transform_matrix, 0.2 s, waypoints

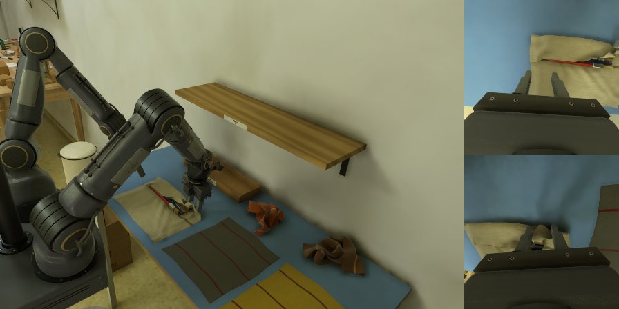R 511 -102 35, 9 21 -97, 2 -98 -21, 39. L 411 122 96, 34 0 -94, 0 -100 0, 42. Base. Camera -74 -911 784, 60 64 -48, 75 -66 6
right matrix: 0.996 0.017 0.088 0.511 -0.002 -0.977 0.211 -0.102 0.089 -0.211 -0.973 0.035; gripper: 0.039
left matrix: 0.940 0.002 0.342 0.411 0.002 -1.000 -0.001 0.122 0.342 0.002 -0.940 0.096; gripper: 0.042
base: 0.000 0.000 0.000

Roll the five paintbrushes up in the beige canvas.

right matrix: 0.996 0.017 0.086 0.488 -0.002 -0.977 0.211 -0.104 0.088 -0.211 -0.974 0.036
